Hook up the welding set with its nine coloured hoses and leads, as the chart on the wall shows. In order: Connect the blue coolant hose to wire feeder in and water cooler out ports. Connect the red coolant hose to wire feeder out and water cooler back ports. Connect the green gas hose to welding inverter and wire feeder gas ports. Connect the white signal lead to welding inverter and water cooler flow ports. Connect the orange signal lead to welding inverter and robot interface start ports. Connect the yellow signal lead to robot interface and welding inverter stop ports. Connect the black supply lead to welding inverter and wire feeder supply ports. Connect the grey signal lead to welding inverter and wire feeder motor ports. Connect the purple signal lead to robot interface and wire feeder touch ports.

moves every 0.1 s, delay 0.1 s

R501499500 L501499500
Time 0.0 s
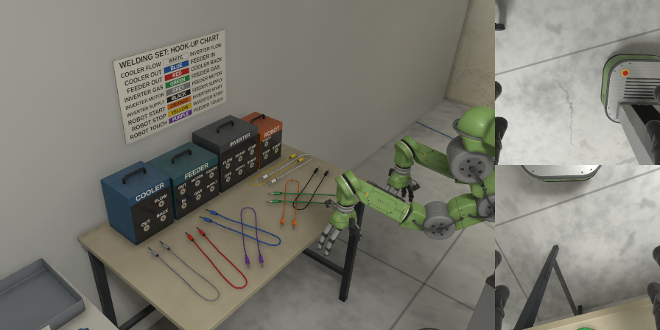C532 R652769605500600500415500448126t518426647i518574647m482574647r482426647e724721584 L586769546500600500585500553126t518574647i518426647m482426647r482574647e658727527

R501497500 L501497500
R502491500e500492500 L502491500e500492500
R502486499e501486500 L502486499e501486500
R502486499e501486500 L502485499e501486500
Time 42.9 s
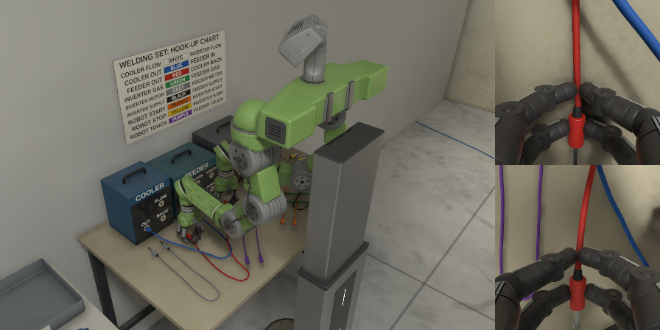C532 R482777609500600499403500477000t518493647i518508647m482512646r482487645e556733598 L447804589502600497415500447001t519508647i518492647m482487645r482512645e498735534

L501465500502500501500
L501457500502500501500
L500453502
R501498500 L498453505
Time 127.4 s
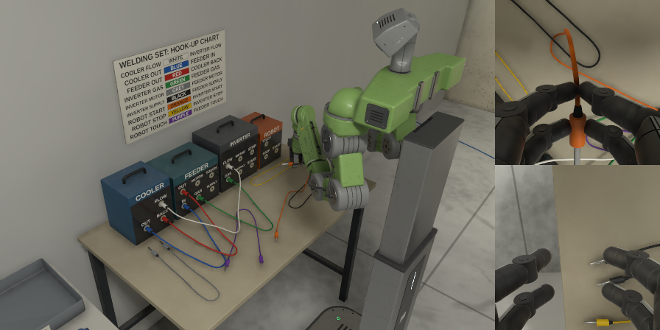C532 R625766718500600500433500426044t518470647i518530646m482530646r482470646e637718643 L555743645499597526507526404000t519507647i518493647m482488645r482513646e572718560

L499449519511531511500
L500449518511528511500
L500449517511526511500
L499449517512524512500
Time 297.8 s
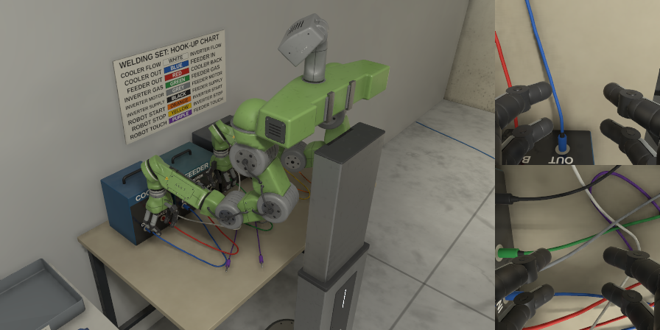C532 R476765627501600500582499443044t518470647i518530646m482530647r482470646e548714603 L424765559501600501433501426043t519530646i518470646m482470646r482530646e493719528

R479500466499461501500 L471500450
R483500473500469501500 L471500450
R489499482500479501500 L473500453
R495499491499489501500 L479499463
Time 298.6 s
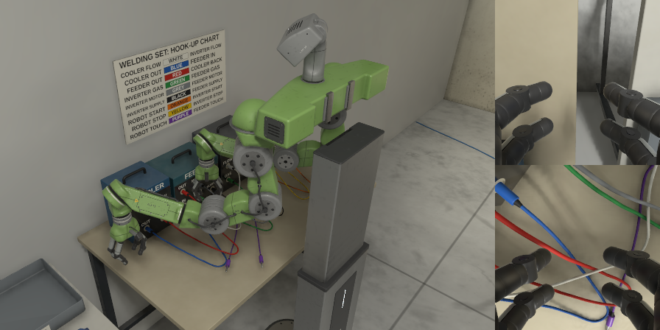C532 R464766611500600500600500506044t518470647i518530646m482530647r482470646e540711600 L403766526501600500433501426043t519530646i518470646m482470646r482530646e479719522

hold
L501499500
hold
hold
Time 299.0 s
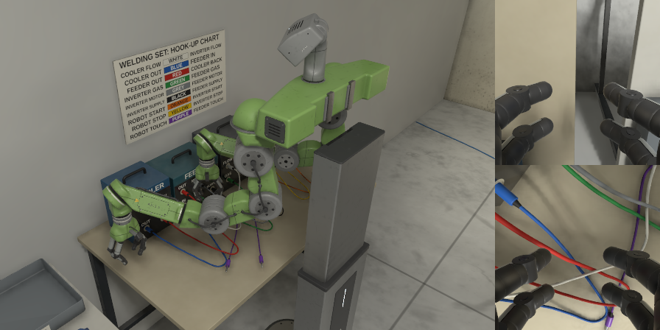C532 R464766611500600500600500506044t518470647i518530646m482530647r482470646e540711600 L403766526500600500433500425043t519530646i518470646m482470646r482530646e479719522

L501499501
hold
hold
hold
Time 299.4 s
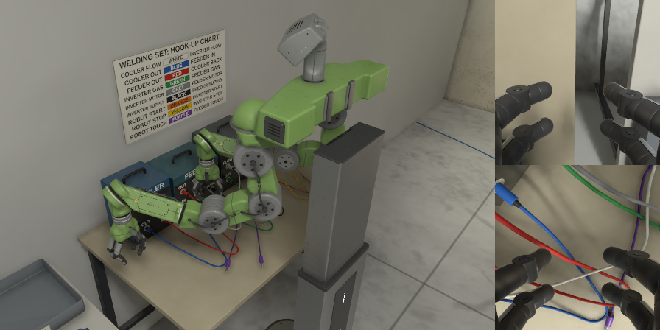C532 R464766611500600500600500506044t518470647i518530646m482530647r482470646e540711600 L403766526500600500433500425043t519530646i518470646m482470646r482530646e479719522

L502499500 B497499500
B487499500
R502499500 B473500500
B459500499
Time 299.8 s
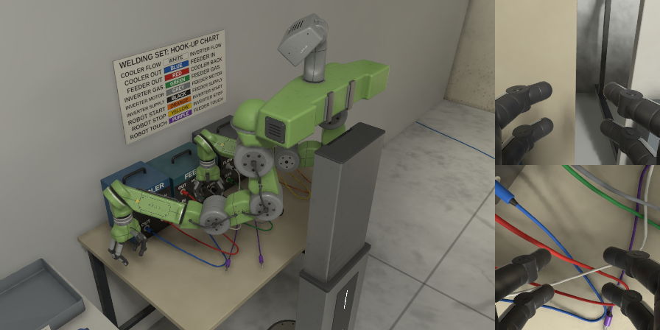C532 R466766609501600499600499506044t518470647i518530646m482530647r482470646e542711598 L405767525501600499433500425043t519530646i518470646m482470646r482530646e481719521

B449499499
B442499500
B439499500
B439499500
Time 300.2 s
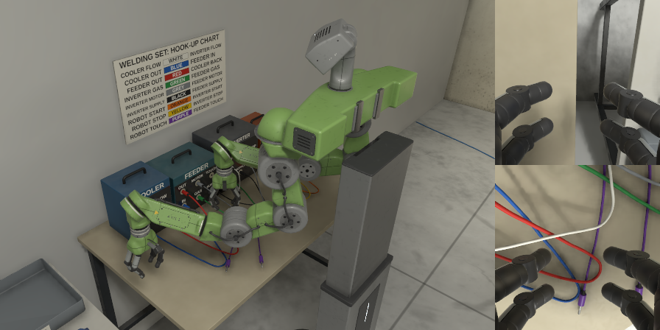C532 R485765593500600500600500506044t518470647i518530646m482530647r482470646e558711585 L424765509500600500433500426043t519530646i518470646m482470646r482530646e497719508

B445499499
B454499499
B465499500
B478500500
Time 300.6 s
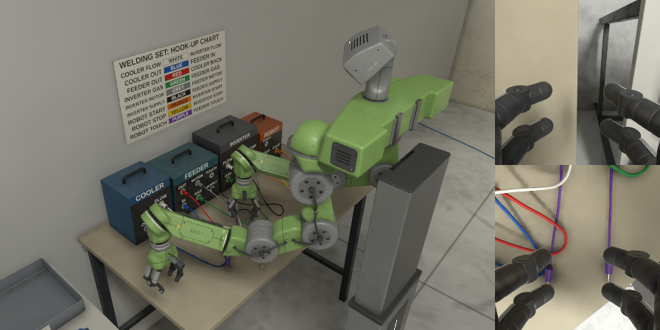C532 R502765579500600500600500506044t518470647i518530646m482530647r482470646e576711569 L441765494500600500433500426043t519530646i518470646m482470646r482530646e514719492

B491500500
hold
hold
hold
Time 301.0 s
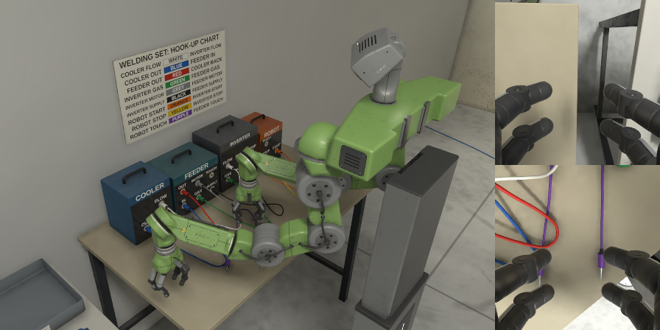C532 R504766577500600500600500506044t518470647i518530646m482530647r482470646e580711566 L443766492500600500433500426043t519530646i518470646m482470646r482530646e518719489

hold
hold
hold
hold
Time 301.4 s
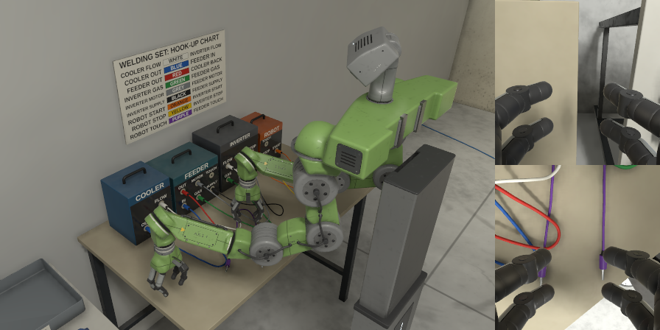C532 R504766577500600500600500506044t518470647i518530646m482530647r482470646e580711566 L443766492500600500433500426043t519530646i518470646m482470646r482530646e519719489

hold
hold
R504507501 L504500509500492500500
R510516499 L510499517500482500500
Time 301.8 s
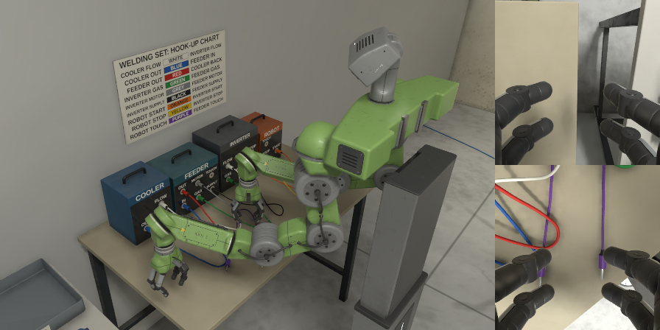C532 R504766577500600500600500506044t518470647i518530646m482530647r482470646e580711566 L443766493500600500434500425043t519530646i518470646m482470646r482530646e518719489

R516526499 L515498527500471500500
R519533499 L518498534500464500500
R520537499 L519499539500460500500
R518536499 L519499540500459500500
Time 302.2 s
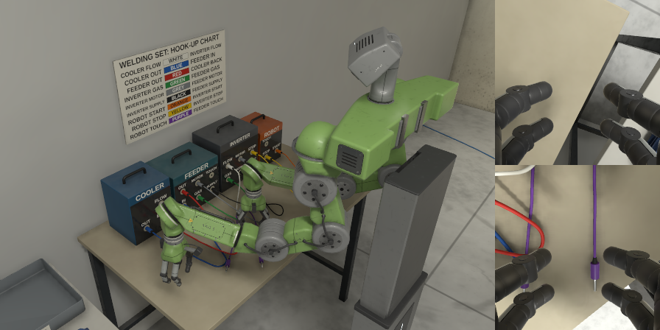C532 R510778576501600500600500506044t518470647i518530646m482530647r482470646e585716565 L449766505500600500474500403043t519530646i518470646m482470646r482530646e523717491

R513528500 L518500540500459500500
R509519500 L518500539501459500500
R505509500 L518500539501459500500
Re501500500 L518499539501459500500e504499508
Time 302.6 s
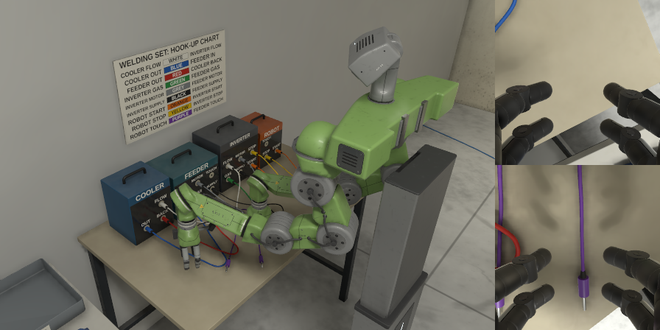C532 R515790576501600500600499506044t518470647i518530646m482530647r482470646e591722564 L457766523500600499534499406043t519530646i518470646m482470646r482530646e528714495

L519499539501459500500e502501509
L519499539501459500500e501500510
L518499538501459500500e500498511
R502500500 L517500537501461500500e499499511
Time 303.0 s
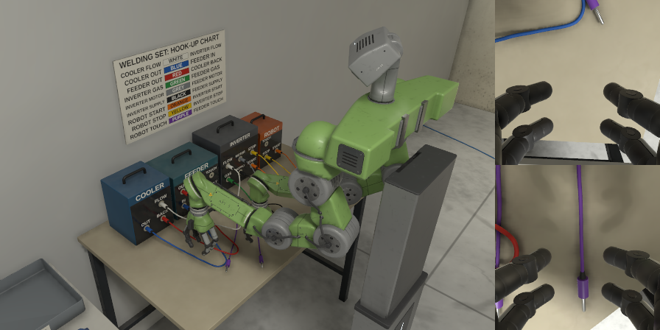C532 R515789576500600500600500506044t518470647i518530646m482530647r482470646e591722564 L465766539500600499582500443043t519530646i518470646m482470646r482530646e530713498

L514499529501469500500e498500510
L510499519500479500500
L506499510501489500500
hold
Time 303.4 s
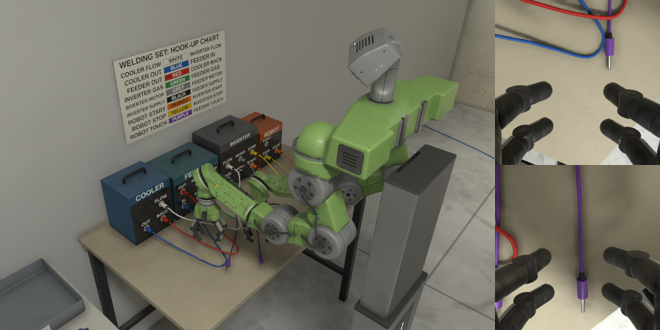C532 R515790576500600500600500506044t518470647i518530646m482530647r482470646e591722564 L470766551500600499598500480043t519530646i518470646m482470646r482530646e529712502

hold
L501499499500500500500
hold
hold
hold
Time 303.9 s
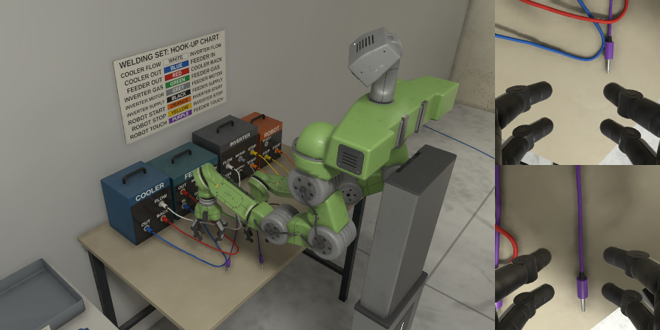C532 R515789576500600500600500506044t518470647i518530646m482530647r482470646e591722564 L470766551500600500598500482043t519530646i518470646m482470646r482530646e529712502

hold
L501499499
L501500498
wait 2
L501499500
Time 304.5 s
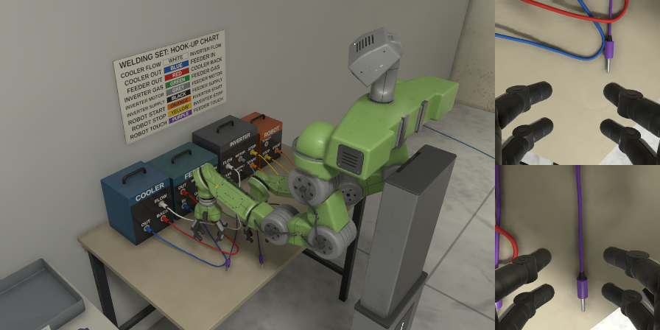C532 R515789576500600500600500506044t518470647i518530646m482530647r482470646e591722564 L470766550500600500598500482043t519530646i518470646m482470646r482530646e530712502

hold
R502504495t500505500i500496500m500495500r500505500
R504513486502499501500
R506522480503499501500t500505500i500496500m500495500
R506527479502499500500t500504500i500496500m500495500r500504500
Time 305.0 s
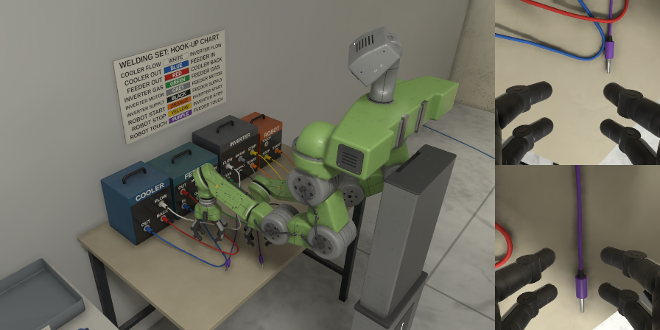C532 R516794573500600502600500507037t518474647i518527646m482526646r482474646e592723563 L470766551500600500598500482043t519530646i518470646m482470646r482530646e530712502

R505527484501499500500t500503500i500496500r500504500
R503524492501499501500
R501516498t500503499i500497499m500496499r500504499
R501507500t500508498i500490498m500489497r500511497
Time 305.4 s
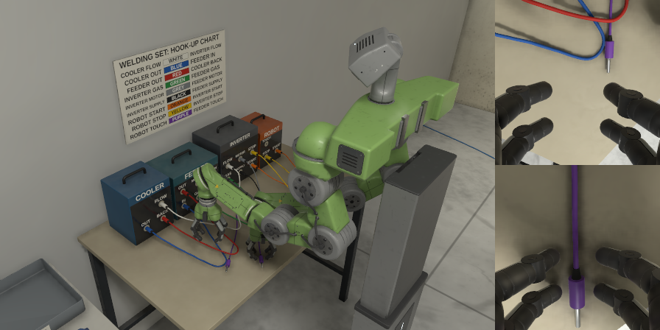C532 R517804567500600504600500508030t518478646i518523646m482522646r482478646e593727562 L470766550500600500598500482043t519530646i518470646m482470646r482530646e530712502

Rt500501500i500499500m500499500r500501500
Rt500506498i500490497m500490497r500510497
Rt500515494i500478491m500479491r500521491
Rt500526488i500465482m500466482r500534482
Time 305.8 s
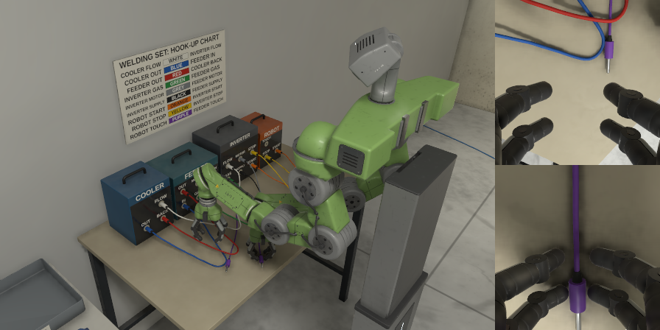C532 R517805567499600503600500508017t518483645i518516644m482515644r482485644e593727562 L470766551500600500598500482043t519530646i518470646m482470646r482530646e530712502

Rt500522489i500471484m500468482r500532482
Rt500518490i500476486m500467481r500534481
Rt500518490i500476485m500466481
R502495500i500475485
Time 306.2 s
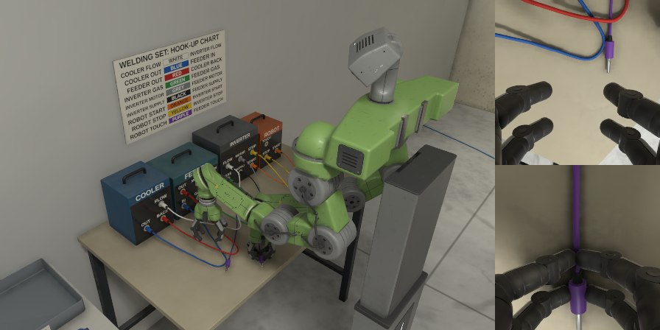C532 R517805567499600503600500508000t518492642i518506641m482512643r482487643e593728562 L470766551500600500598500482043t519530646i518470646m482470646r482530646e530712502

R502486500499500500500t500519490r500534480
R501476501498500500500m500466480 L504503504
R502470502498499499500i500475484m500465479r500536479 L510511510
R507468506498496499500t500520489i500474484 L516521518
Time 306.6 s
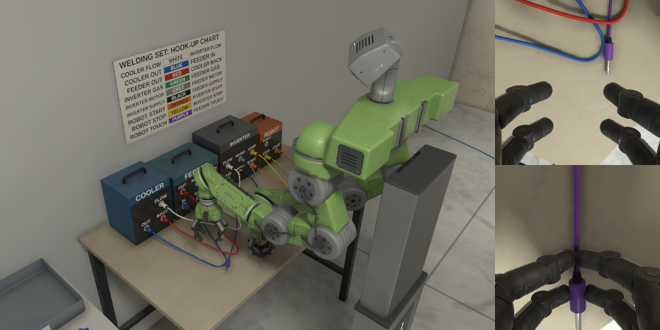C532 R518798567499600502600501508000t518493643i518506642m482512644r482487644e594726562 L471767552500600500598500482043t519530646i518470646m482470646r482530646e530712503

R512467513499492500500 L522530526
R517467519500488500500i500473483r500536478 L526534532
R521469522500486499500t500521488m500464478r500537478 L527535533
R520473521500487499500 L524531528
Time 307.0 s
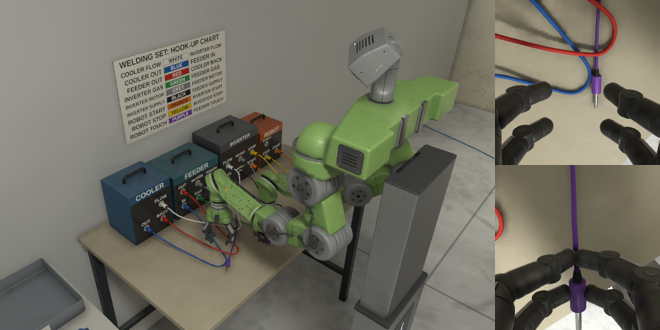C532 R523784573499600500598501521000t518492644i518505642m482512644r482487645e599722562 L480781563500600499598500482043t519530646i518470646m482470646r482530646e531716506

R515480516500490499500 L518523521
R510487510500493499500r500537477 L510514512
Ri500472482m500463478 L504506505
Rt500521487
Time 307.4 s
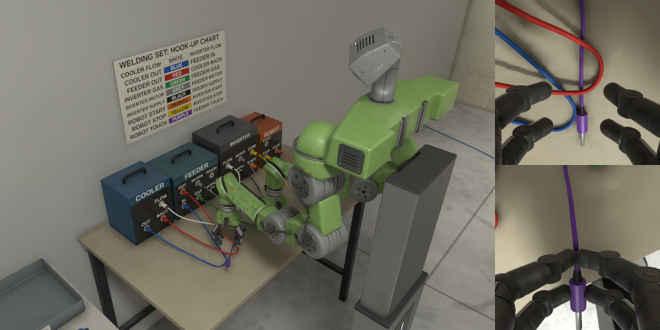C532 R529777580499600499594501534000t518493644i518506642m482512645r482487645e604718563 L486789571500600499598500482043t519530646i518470646m482470646r482530646e532719510

R500500499501500499500
Rt500522487m500463477 L501499499
R501499500
hold
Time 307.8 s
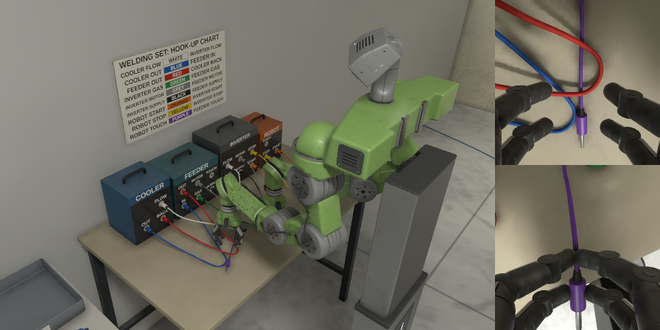C532 R528777579500600500594500534000t518493644i518505642m482512645r482487645e604718563 L486790571500600500598500482043t519530646i518470646m482470646r482530646e532719509

L501501495t500495500i500505500m500505500r500495500
L500504486501499500500
L498508474t500495500
L498511463501498500500t500496500i500505500m500505500r500495500
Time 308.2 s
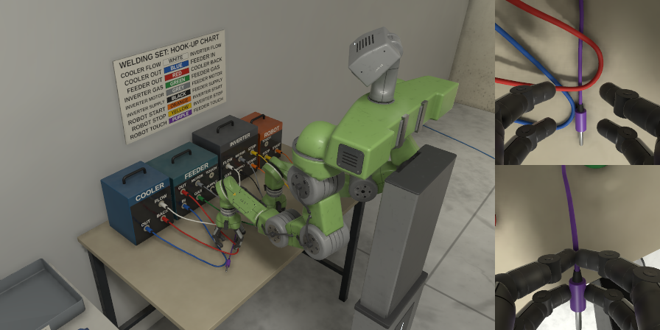C532 R528777580500600500594500534000t518493644i518505642m482512645r482487645e604718563 L486791567500600501598500482035t519525646i518474646m482474646r482526646e533720507

L498514457502497500500t500497499i500504499m500504499r500496499
L497514456502497500500t500488497i500517495m500517495r500483495
L498515463501498500500t500499500i500502500m500502500r500498500
L499517475t500492498i500512497m500512497r500488497
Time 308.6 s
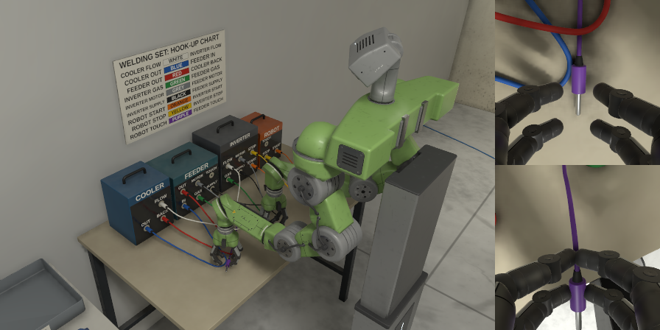C532 R528777579500600500594500534000t518493644i518505642m482512645r482487645e604718563 L484797550500600503599500486018t519518645i518483644m482483644r482516644e539723496

L500518486500499500500t500505502i500493503m500493503r500507503
L500517495
L501513499
hold
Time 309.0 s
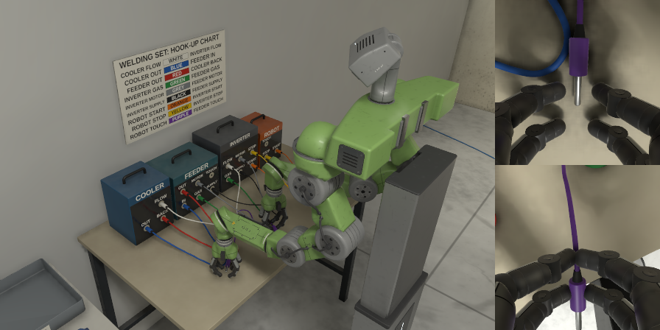C532 R528777580500600500594500534000t518493644i518505642m482512645r482487645e604718563 L484804545501600504599500487024t519520646i518480646m482481646r482519646e541726493

L502503499
Lt500495500i500505500m500503501r500497501
hold
Lt500495500i500506500m500504501r500496501
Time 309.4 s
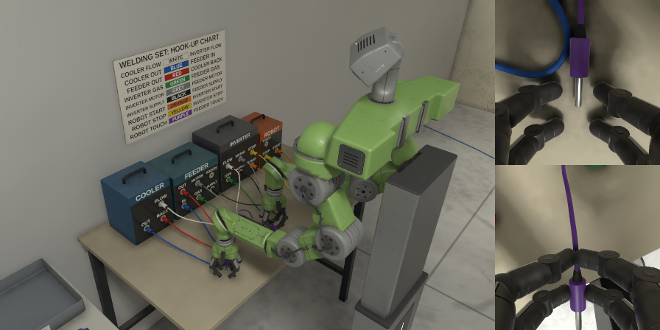C532 R529777579500600500594500534000t518493644i518505642m482512645r482487645e604718563 L484804545500600503599500487023t519519647i518480647m482481646r482519646e541726494

Lt500495500i500506500m500505500r500495500
Lt500495500i500506500m500505500r500495500
Lt500495500i500506500m500505500r500495500
Rr500538477 Lt500495500i500506500m500505500r500495500
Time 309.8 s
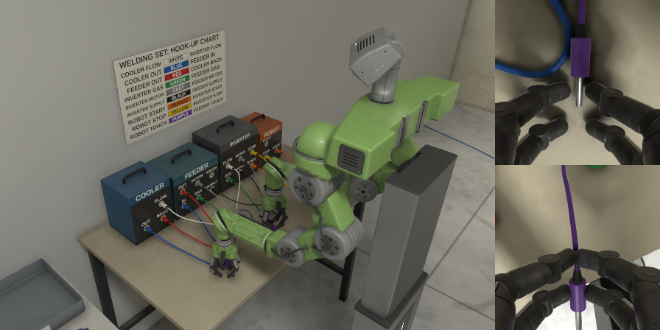C532 R529777579500600500594500534000t518493644i518505642m482512645r482487645e604718563 L484804545500600503599500487010t519513647i518487647m482485646r482515646e541726494

Lt500495500i500506500m500505500r500495500
Rr500538476 Lt500495500i500506500m500505500r500496500
Lt500500499i500501499m500504500r500496500
Lm500504500r500496500
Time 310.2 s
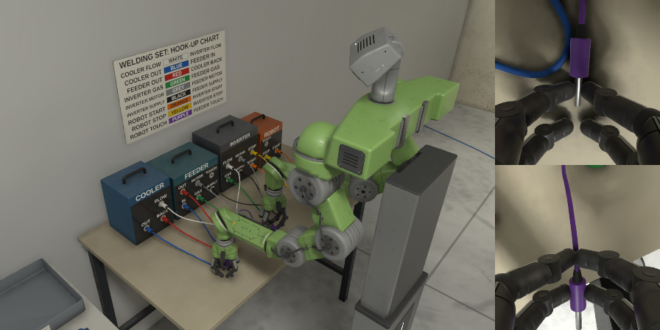C532 R529777579500600500594500534000t518493644i518505642m482512645r482487646e604718563 L484804545500600503599500487002t519509648i518491648m482490646r482510646e541726494

Lm500504500r500496500
Lm500504501r500496501
Lm500504501
Lt500490496i500516493m500513494r500487494
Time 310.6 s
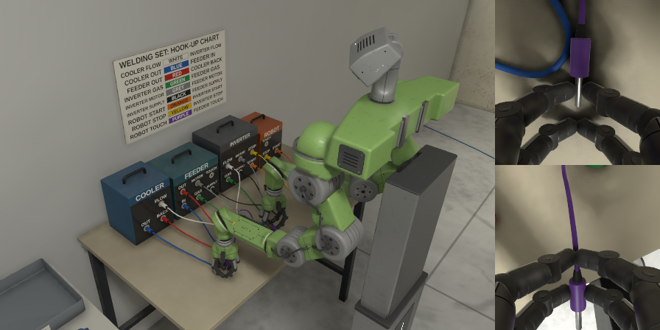C532 R529777579500600500594500534000t518493644i518505642m482512645r482487646e604718563 L484804545500600503599500487004t519511646i518490647m482493647r482507647e541726494

Lt500480490i500530483m500527483r500473483
Lt500473484i500538473m500536472r500463472
Lt500477486i500530480m500532476r500467476
L505501498499499500500t500482489m500531478r500469478e503503498
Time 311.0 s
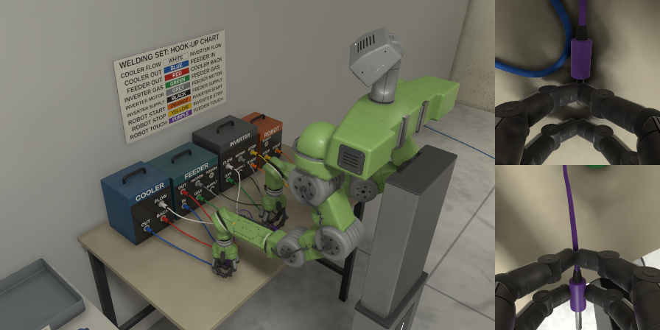C532 R529777579500600500594500534000t518493644i518505642m482512645r482487646e604718563 L484804545500600504599500487000t519504644i518496644m482495645r482505645e541726493

L510496497497497500500t500481488i500530479m500532477r500468477e505501497
L517494495496494500500t500480488i500532478r500467476e509498494
L524495493498491500500t500502503i500496502m500501501r500499501e514498489
L526500491499491500500e515499487
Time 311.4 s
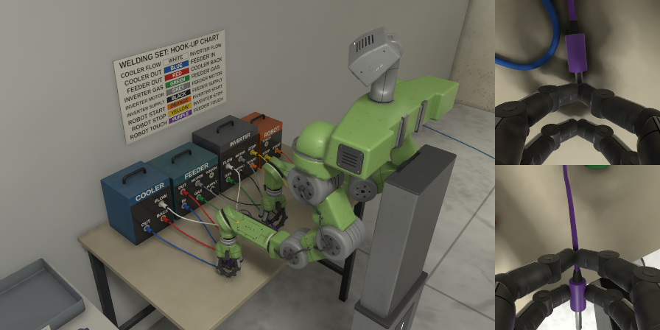C532 R528777580500600500594500534000t518493644i518505642m482512645r482487646e604717563 L488803543500600500600500493000t519505644i518496644m482495645r482505645e543726492

L520504493500494500500t499500502m500501501r500499501e511500490
L512505496500496500500t499509501i500491501m500492500r500508500e505500495
Lt500514500i500485500m500487499r500513499
Lt500514500i500482500m500485499r500514499
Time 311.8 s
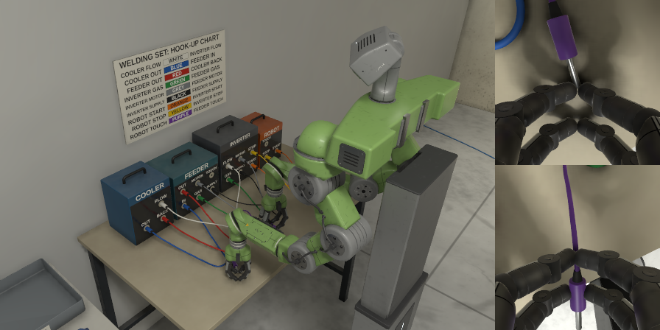C532 R529777579500600500594500534000t518493644i518505642m482512645r482487646e604717563 L496804541500600500600500502004t518510647i518490646m482491647r482509647e548726487

L500500500i500490500
Li500496500
Li500501500
hold
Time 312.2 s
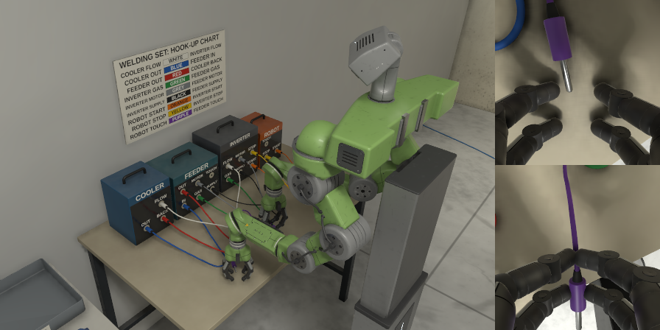C532 R528777580500600500594500534000t518493644i518505642m482512645r482487646e604717563 L495804541500600500600500502028t518521647i518477646m482478646r482521646e548726487

hold
L501494500
L501485501
L500479511t500506500i500495500m500495500r500506500
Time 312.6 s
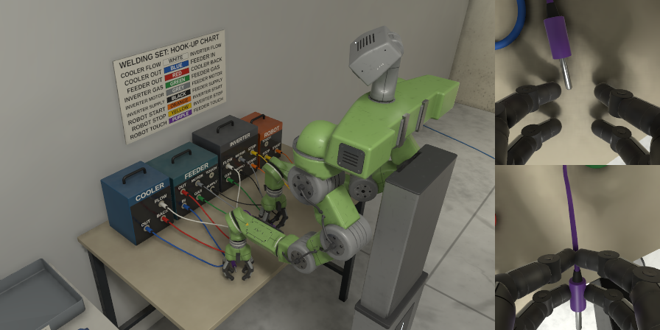C532 R528777579500600500594500534000t518493644i518505642m482512645r482487646e604717563 L495803541500600500600500502027t518522647i518478646m482478646r482521646e549725487

L499477526t500508500i500492500m500492500r500509500
L499479539r500508500
L499482547
L499484546
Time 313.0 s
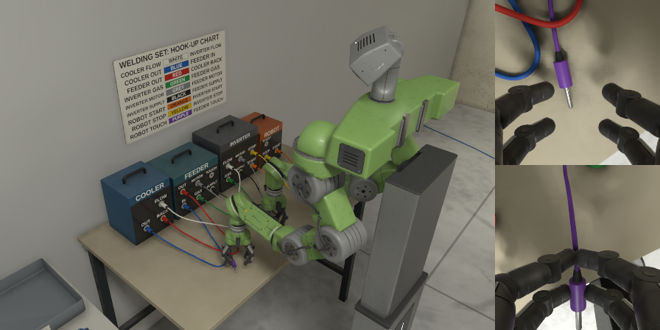C532 R528777579500600500594500534000t518492644i518505642m482512645r482487646e604717563 L495794553499600500600501502042t518529647i518471646m482471646r482529646e544723492

L500488536
L501492522
hold
L501498500
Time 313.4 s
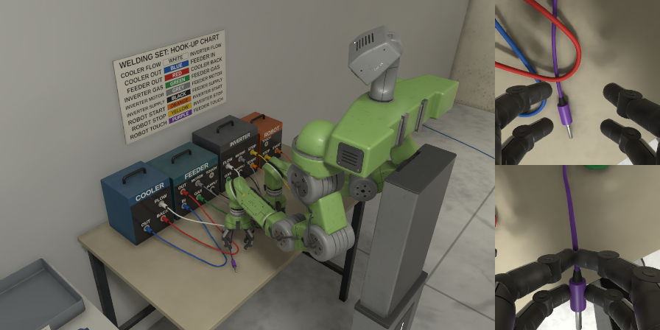C532 R528777580500600500594500534000t518492644i518505642m482512645r482487646e604717563 L495789567500600500600500502043t518529647i518470646m482470646r482530646e538720503

hold
hold
hold
hold
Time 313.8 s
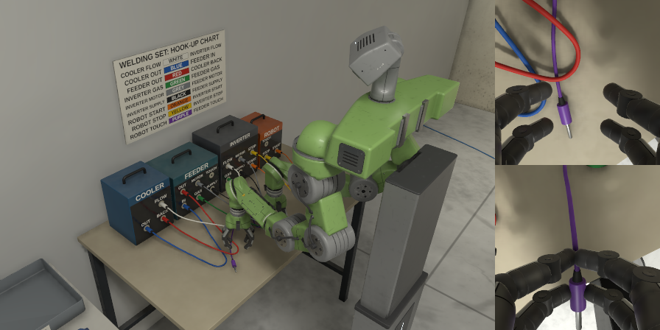C532 R528777579500600500594500534000t518492644i518505642m482512645r482487646e604717563 L495789567500600500600500502043t518529647i518470646m482470646r482530646e538720503

L500500500
hold
L500500499
hold
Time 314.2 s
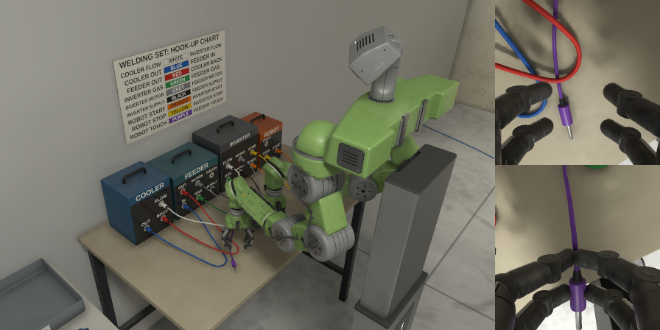C532 R528777580500600500594500534000t518492644i518505642m482512645r482487646e604717563 L495789567500600500600500502043t518529647i518470646m482470646r482530646e538720503

hold
L498506496501498500500t500497500i500502500m500502500r500498500
L495513492501496500500t500495500i500508500m500508500r500492500
L494516489502495500500t500495500i500511500m500511500r500489500
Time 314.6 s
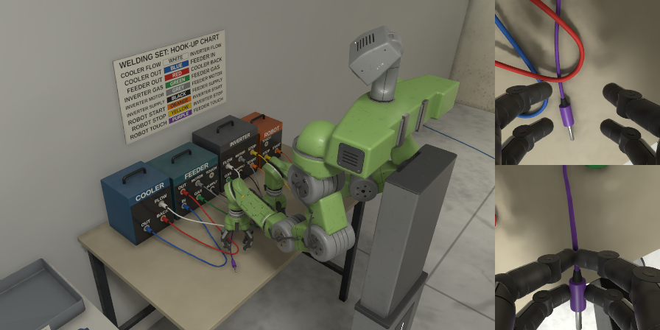C532 R528777580500600500594500534000t518492644i518505642m482512645r482487646e604717563 L494791566500600501600500504041t518528647i518471646m482471646r482529646e538721503

L494517489502494500500t500495500i500504500m500504500r500495500
L495519491502495500500t500495500i500504500m500504500r500495500
L496520493501497501500t500499500i500501500m500501500r500499500
L498519496501498501500t500493498i500512497m500512497r500488497
